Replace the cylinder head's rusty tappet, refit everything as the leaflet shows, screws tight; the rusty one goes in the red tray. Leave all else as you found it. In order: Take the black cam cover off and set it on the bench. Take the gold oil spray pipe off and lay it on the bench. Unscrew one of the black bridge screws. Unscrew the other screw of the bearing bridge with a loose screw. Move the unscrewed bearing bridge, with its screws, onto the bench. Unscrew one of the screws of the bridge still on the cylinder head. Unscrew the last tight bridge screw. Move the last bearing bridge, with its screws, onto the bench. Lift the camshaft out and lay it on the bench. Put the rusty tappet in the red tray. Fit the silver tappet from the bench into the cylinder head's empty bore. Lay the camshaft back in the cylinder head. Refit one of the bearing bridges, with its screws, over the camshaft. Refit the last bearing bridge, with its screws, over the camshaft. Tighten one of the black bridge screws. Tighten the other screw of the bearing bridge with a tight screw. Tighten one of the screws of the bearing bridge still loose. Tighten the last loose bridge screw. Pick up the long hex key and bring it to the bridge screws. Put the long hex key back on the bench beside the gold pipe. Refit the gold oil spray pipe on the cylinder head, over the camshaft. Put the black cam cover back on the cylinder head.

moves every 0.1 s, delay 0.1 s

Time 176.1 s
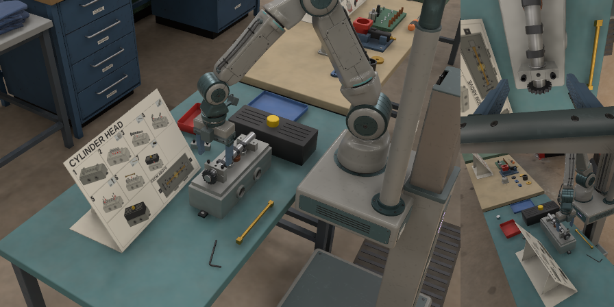C538 R492743559500600500583500444084e561629581

R502501500
R503507500
R504514500
R503517500
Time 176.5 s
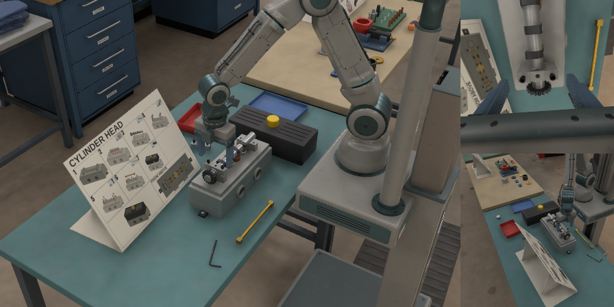C538 R492745559500600500583500444084e560629581

R502518500
R502515501
R501510501
R502505500
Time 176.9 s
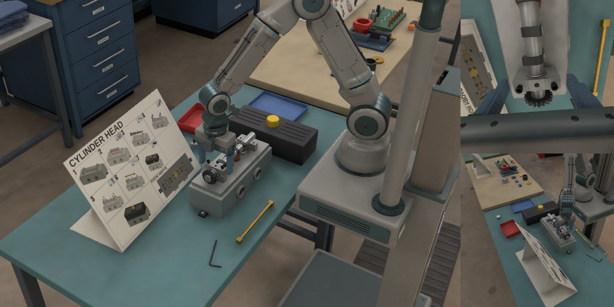C538 R493752559500600500583500444084e556632582

hold
hold
hold
R501500501500500500460
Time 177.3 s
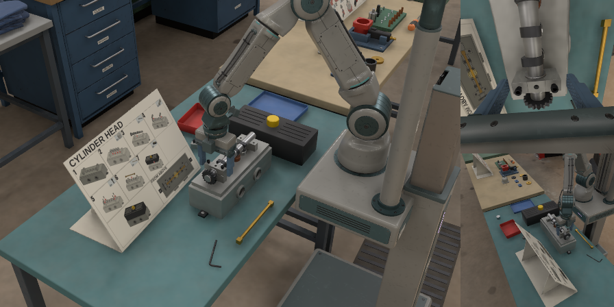C538 R493752559500600500583500444084e555632582

R501500501500500500460
R502501500500500500460
R502501500499500500490
R502501500500500500490
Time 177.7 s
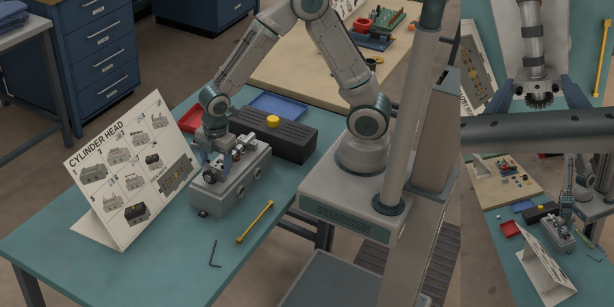C538 R493752559500600500583500444067e555632582

R502501500500500501490
hold
hold
hold
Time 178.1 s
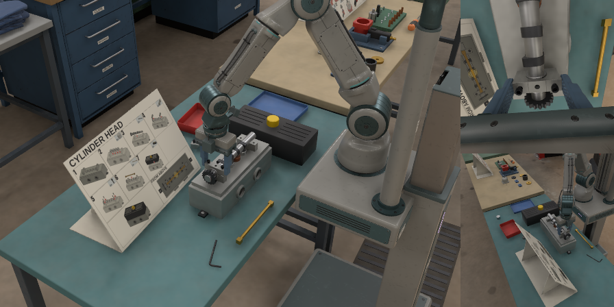C538 R493752559500600500583500444067e555632582

hold
R502499500500500500500
R502496500
R502495500
R501495501
hold
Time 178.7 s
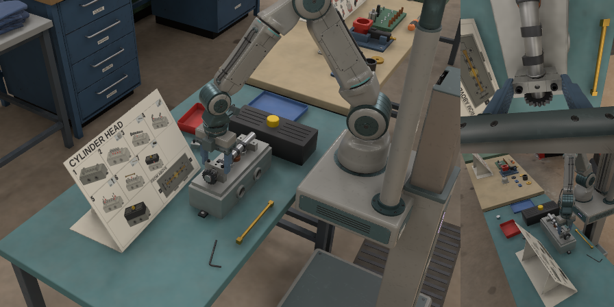C538 R493751559500600500583500444067e556632582

hold
R502500500
hold
R502498500
R502489500
R501479499
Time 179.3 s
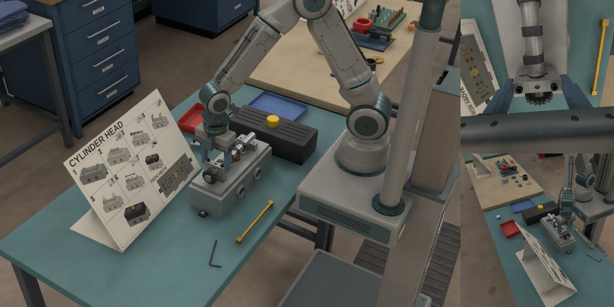C538 R492750559500600500583500444067e557631582

R500476494
R498480487
R496488478
R494496470
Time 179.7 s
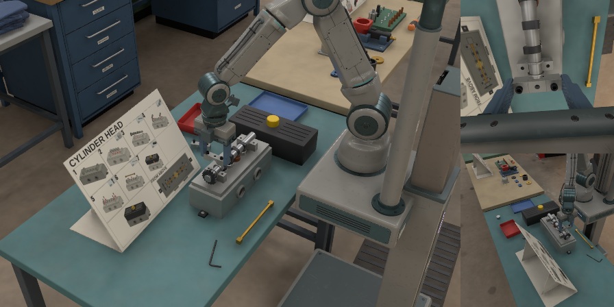C538 R492741556500600500583500444067e561629580

R491504461
R489511454e464521487
R487519448
R486523445
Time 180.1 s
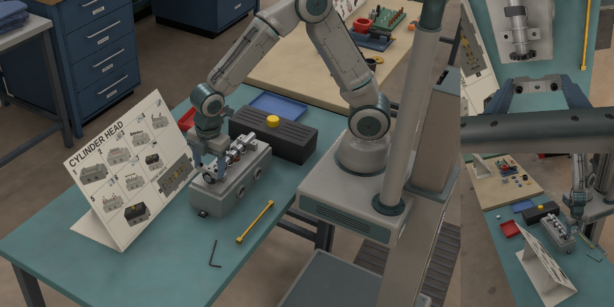C538 R487742540500600500583500444067e554633575

R487526443
R487529444
R487531445
R487532447
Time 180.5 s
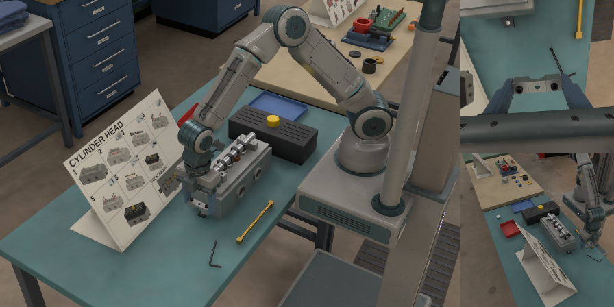C538 R480753515500600500583500444067e539644562

R489533452
R490534458
R492533469
R495531479
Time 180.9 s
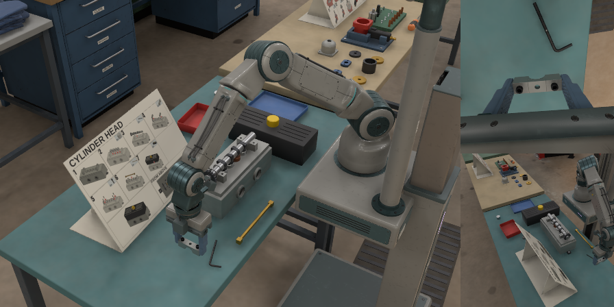C538 R475768493500600501583500444067e528660547

R498525489
R500518496
R501509500
hold
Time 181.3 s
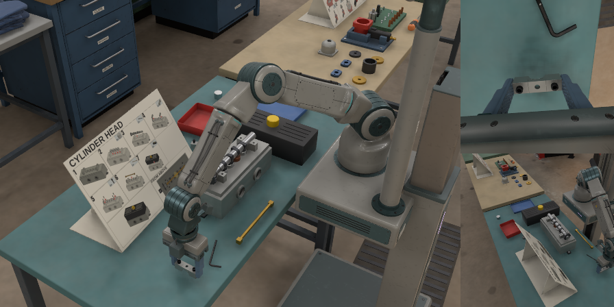C538 R473779487500600500583500444067e524669541

hold
R502500499
hold
hold
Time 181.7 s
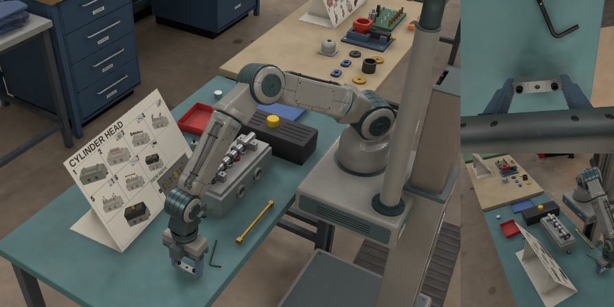C538 R473780487500600500583500444067e524669540

R501504501
R501508501
R501508500
R502506500
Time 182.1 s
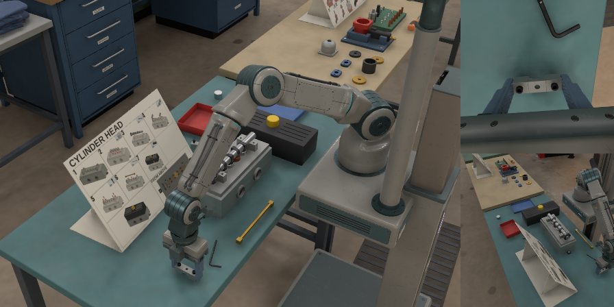C538 R473782487500600500583500444067e524671540

hold
R502502501
hold
hold
R502500501
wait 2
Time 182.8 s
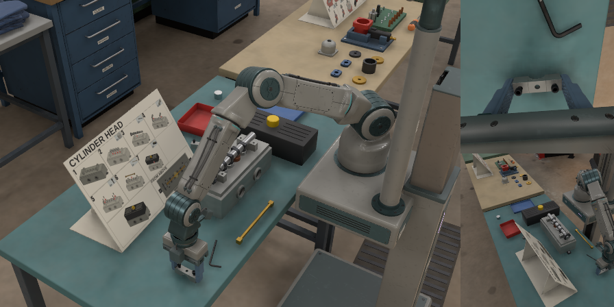C538 R473783487500600500583500444067e523671540

hold
R502501500500500500517
hold
hold
hold
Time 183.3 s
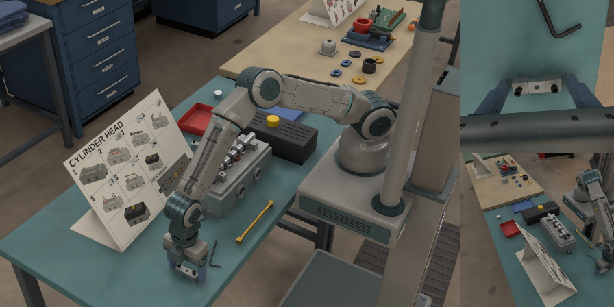C538 R473783487500600500583500444084e523671540

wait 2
R501490501
R502480502
R504474506
R506473511
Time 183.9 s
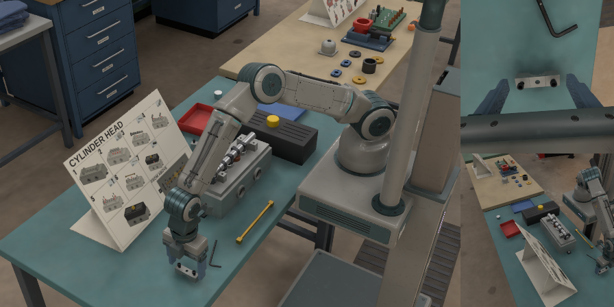C538 R473777488500600500583500444084e525669541

R508472519
R511472527
R513472534
R515473540500500500460
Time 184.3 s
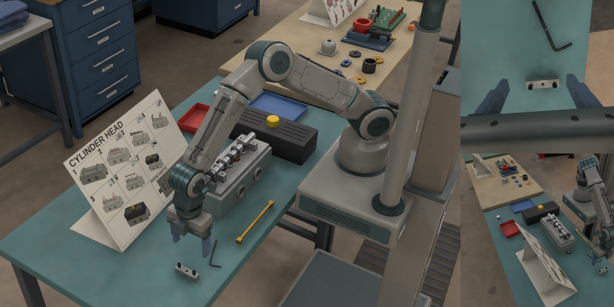C538 R476765497500600500583500444084e529658548

R518474547500500499460
R519475551500500499468
R520477553
R520479554
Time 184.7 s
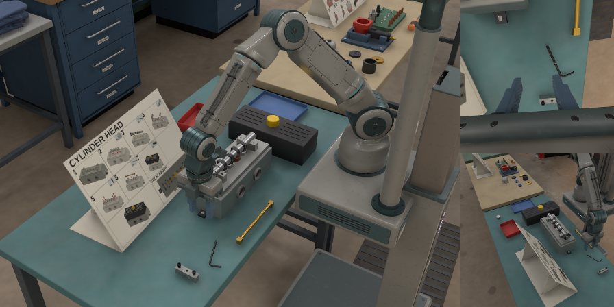C538 R483754518500600500583500444041e539644562

R521480554
R521481555
R521482556
R520484556
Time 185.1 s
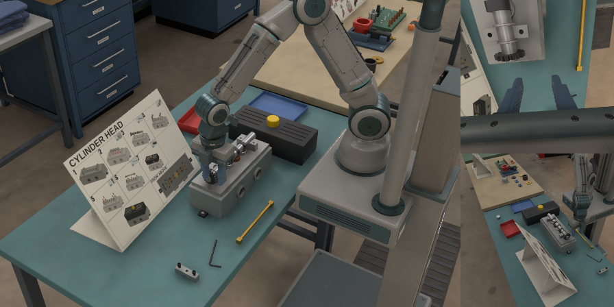C538 R492745542500600499583500444042e554632574

R520488554501500500500
R519491550
R517496545
R515501539
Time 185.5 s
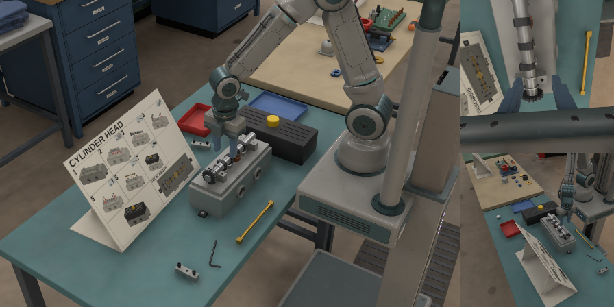C538 R500740564500600500583500444042e568626580

R512507531
R510512524
R507515515
R504516508
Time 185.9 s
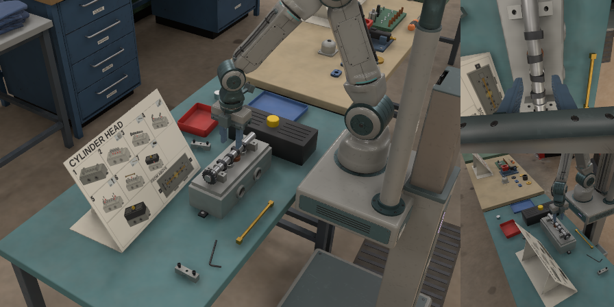C538 R504744577500600500583500444042e572625584

R502510503
hold
R502500500
hold
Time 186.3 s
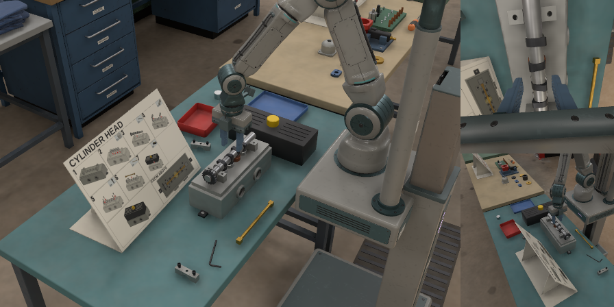C538 R505747578500600500583500444042e570626586

R502501500
R502507500
R502513499
R502517500
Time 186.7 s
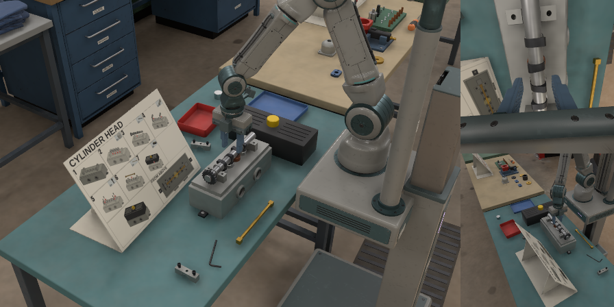C538 R505749577500600500583500444042e569626586

R502517500
R502514500
R502510500
R502506500
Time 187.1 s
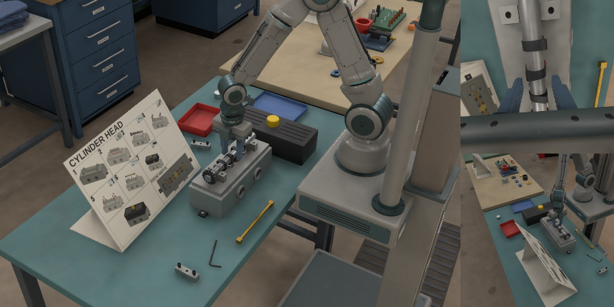C538 R505755577500600500583500444042e564629587

hold
hold
hold
R501500500500500500460
hold
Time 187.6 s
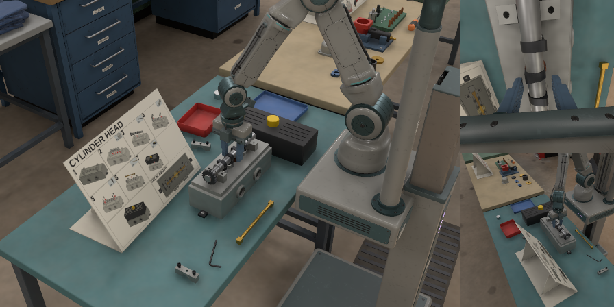C538 R505756577500600500583500444042e563629588

hold
hold
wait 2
R502489501
R502479500
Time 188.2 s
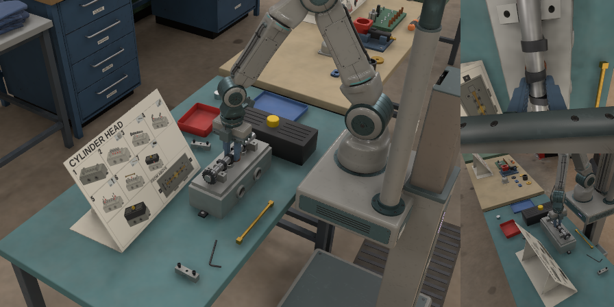C538 R505756577500600500583500444024e563629588

R501473499499500501500
R499472497
R492476490
R485482481
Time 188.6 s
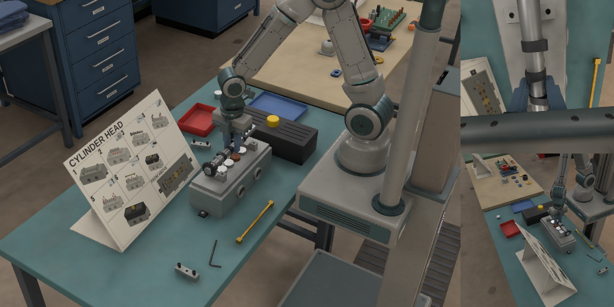C538 R505747577501600500583499444024e569626586

R478487471499500501500
R472490465
R468492459
R465494456499500502500
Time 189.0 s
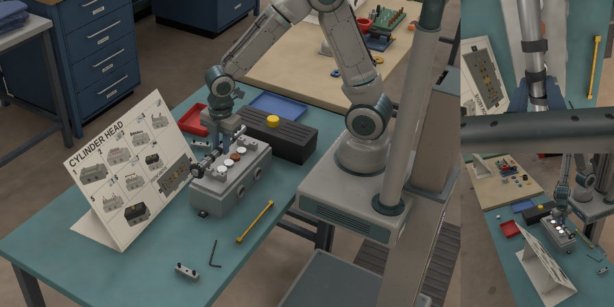C538 R495742565501600500583500444024e564628583

R465495455498500502500
R466496457
R469498460
R471501464
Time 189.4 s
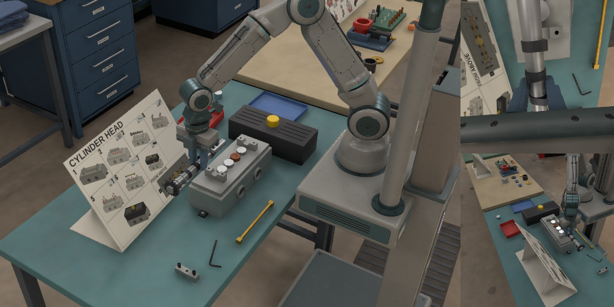C538 R478741546500600499583500444024e550635577

R474504466498500502500
R476507469
R478510472
R480513475
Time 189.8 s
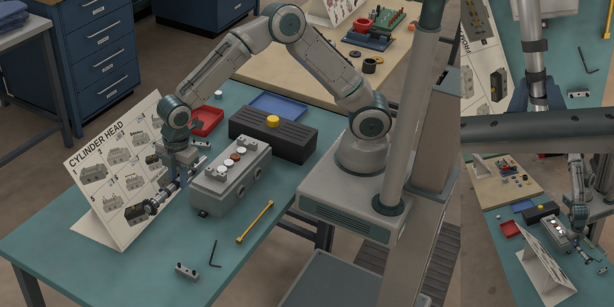C538 R466744531499600498583500444024e538644570

R482517478
R485520480
R488523483498500501500
R490525486
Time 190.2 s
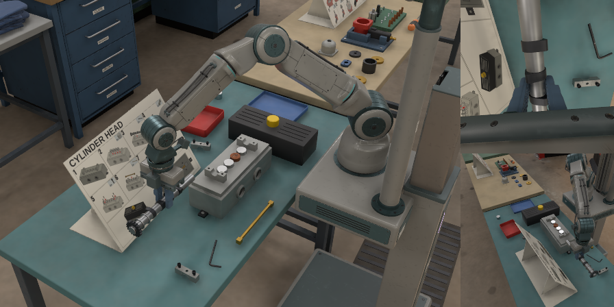C538 R457753520499600498583500444024e528655563

R493529490
R495531492499499502500
R497531494
R499528497
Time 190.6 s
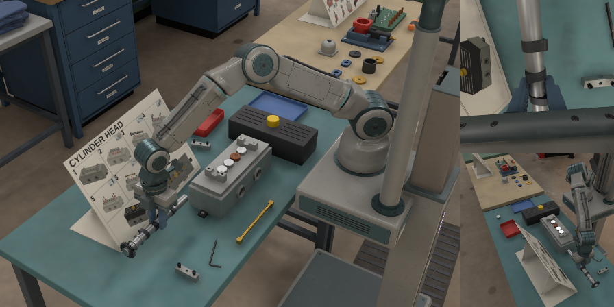C538 R452767515498600497583500444024e522666558

R501522500e487526500
R502514501499500501500e490520501
R502505501
hold
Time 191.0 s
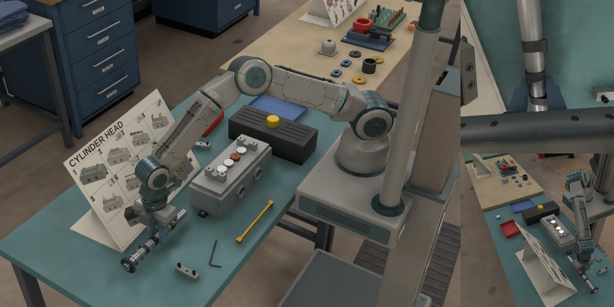C538 R451779514498600497583500445024e518673558

hold
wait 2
R503496501499500501500
R503495501
hold
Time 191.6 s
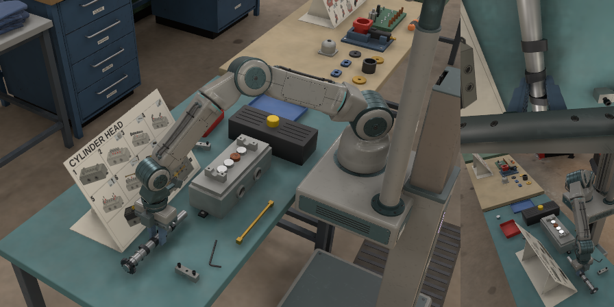C538 R451779514498600496583500445024e518673558

hold
hold
R502497500
R503500500
R503502500
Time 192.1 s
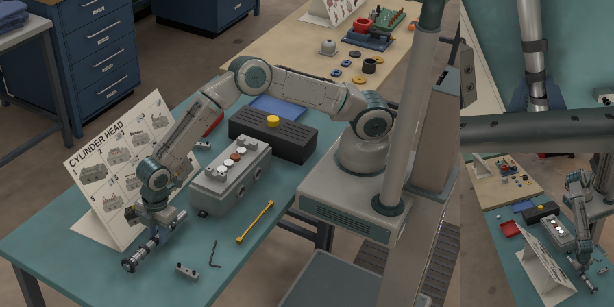C538 R451779514497600496583500445024e518673558

R502502500
R502501500
R502502500
R502502500
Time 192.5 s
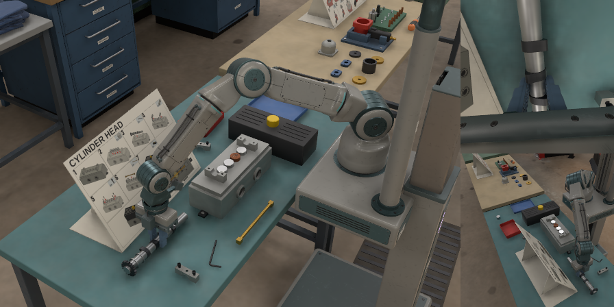C538 R451782514497600496583500445024e518674557

R502502500
R502504500
R502497501
hold
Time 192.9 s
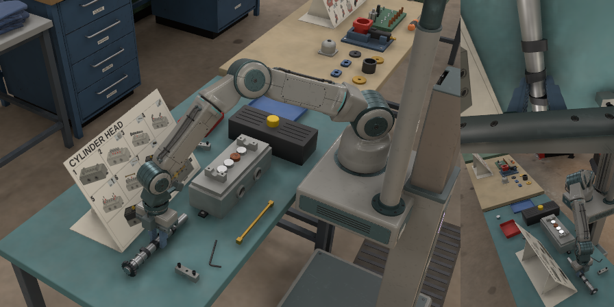C538 R451782514497600496583500445024e517675557

hold
hold
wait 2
R502500500500501500518
hold
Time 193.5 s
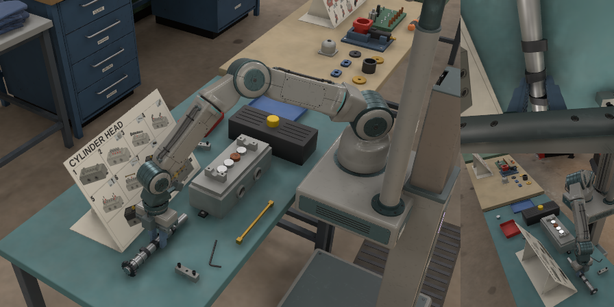C538 R451782514497600496583500445024e518675558

hold
hold
R503500501
hold
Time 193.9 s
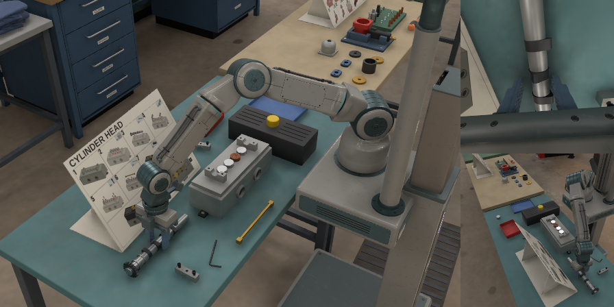C538 R451782514497600496583500444042e517675557

hold
hold
hold
hold
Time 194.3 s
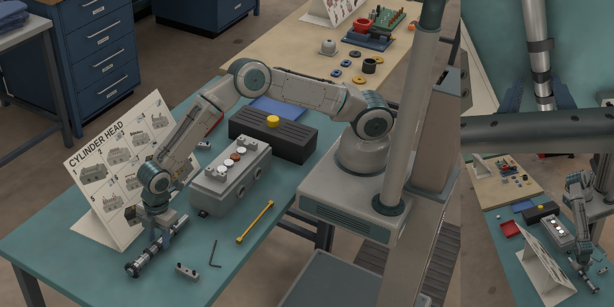C538 R452782514497600496583500444042e518675557

R501501500
R501501499
hold
hold
hold
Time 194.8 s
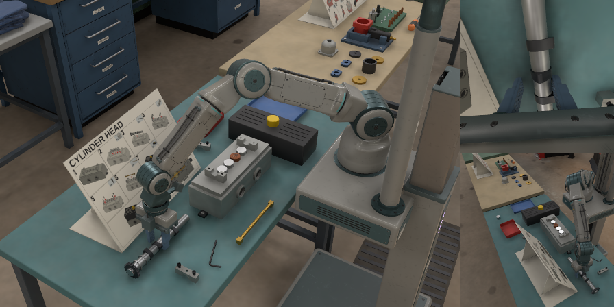C538 R451782514497600496583500444042e517675557

R502489501
R502479501
R505474504
R509476508
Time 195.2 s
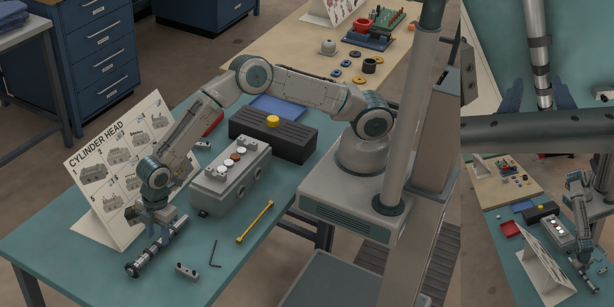C538 R452777514497600496583500444042e519672558

R514476515
R519476521501499499500
R525475530
R530475536501500500505
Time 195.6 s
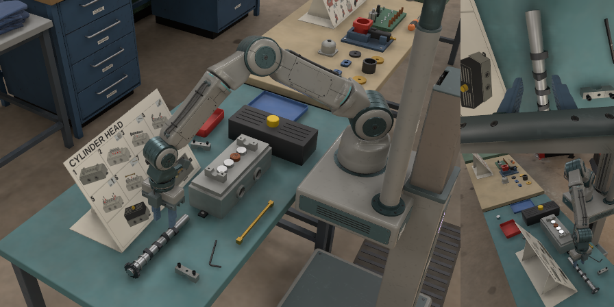C538 R458766521498600497583500445042e524662563

R534476540
R537478542501500499500
R538480544
R538481545
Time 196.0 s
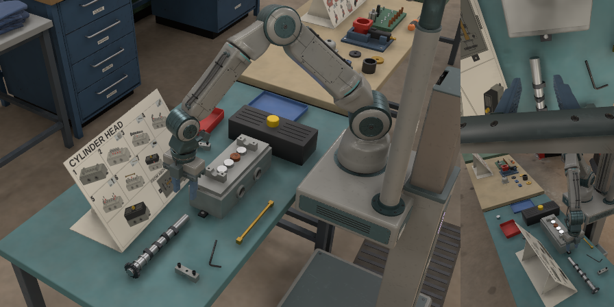C538 R472756539498600498583501444047e537646573

R538483545
R538484545501500499500
R538486545
R538488544501499499500
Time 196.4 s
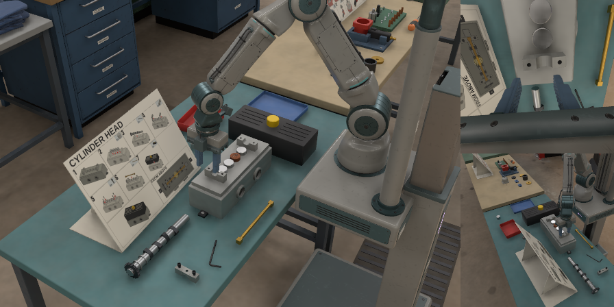C538 R489748559498600499583501444047e554633582

R535491541
R531495538501500499500
R526501531
R520507524
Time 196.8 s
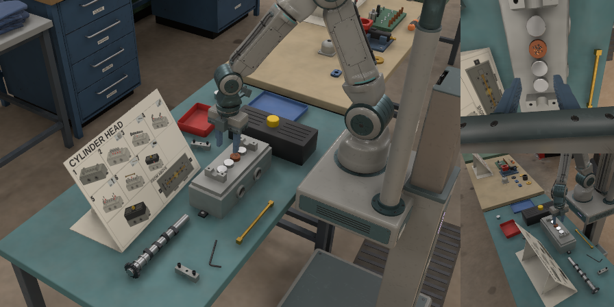C538 R503745576499600500583501444047e569626586

R514512516500500499500
R508513509
R504509504
hold
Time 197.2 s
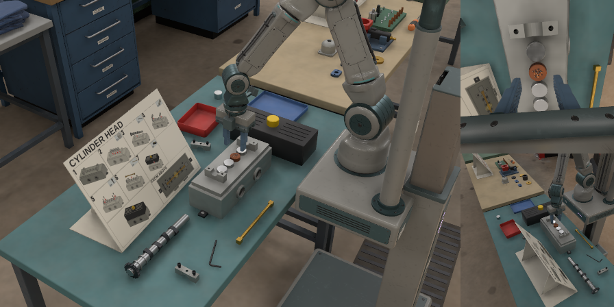C538 R507750582500600499583500444047e570626588

hold
hold
R502507500
R502514499
R501517499
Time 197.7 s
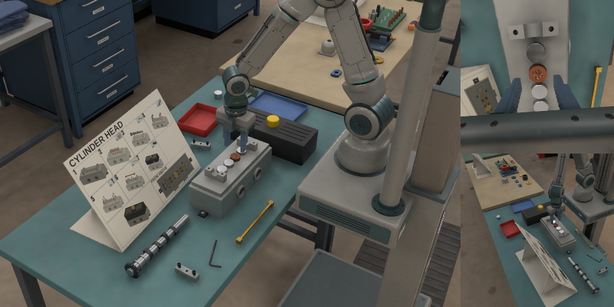C538 R507751582500600500583500444047e569627588

R501517500
R502515500
R502511500
hold
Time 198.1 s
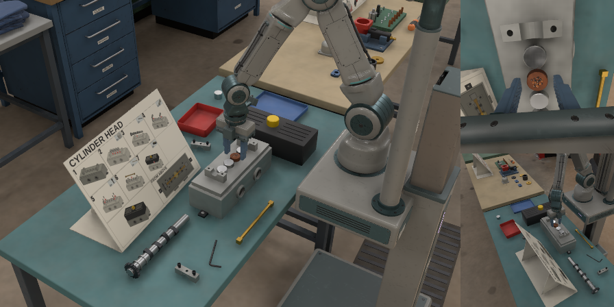C538 R507758581500600500583500445047e564630590

hold
hold
R501501500500500500460
R501501500500500500460
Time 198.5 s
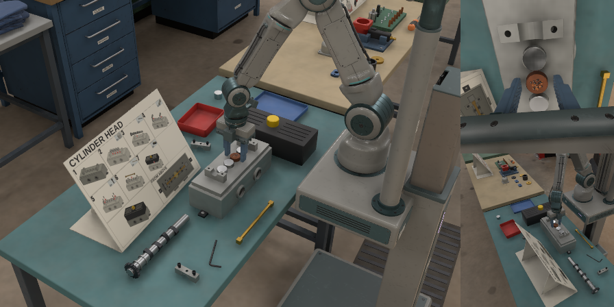C538 R507759581500600500583500444047e563630590

R502500500500500500461
hold
hold
hold
R502489501
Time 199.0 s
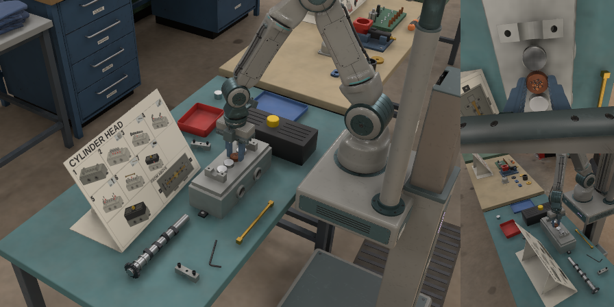C538 R507760581500600500583500444031e563630590

R501479501
R501474503500502501500
R500476506500503500500
R497480513500503500500
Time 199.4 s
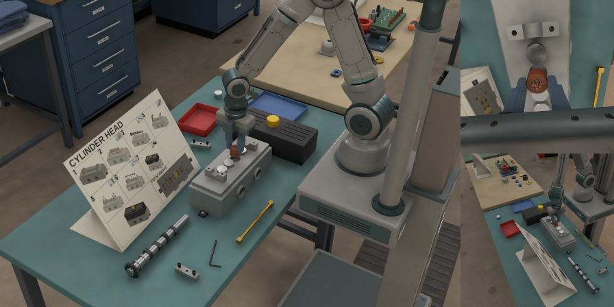C538 R507751582500600500582500443031e568627589

R494484521500503500500
R492490529500504500500
R490496535500505500500
R487501542500506500500
